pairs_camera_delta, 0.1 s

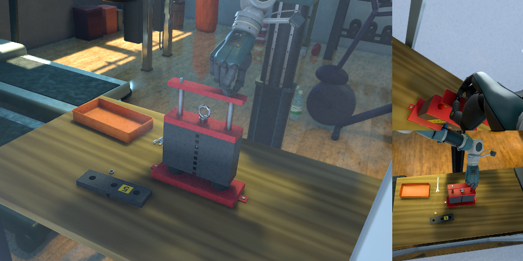R 80 -80 798, -8 87 49, -53 38 -76, 2, tips 19 34 106, 18 58 108, 6 45 63, -10 42 56, -22 42 51. Base. Camera 1395, 7 -87 -49

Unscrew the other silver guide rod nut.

position x=+0 y=+1 z=+1 rotation rx=+2.6 ry=-25.8 rz=-15.1 grip=-2 thumb thumb_x=+0 thumb_y=+7 thumb_z=-3 index index_x=+2 index_y=-8 index_z=-4 middle middle_x=+0 middle_y=+0 middle_z=+0 ring ring_x=+0 ring_y=+0 ring_z=+0 little little_x=+1 little_y=-1 little_z=+1 | base forward=+0 left=+0 turn_left=+0.0
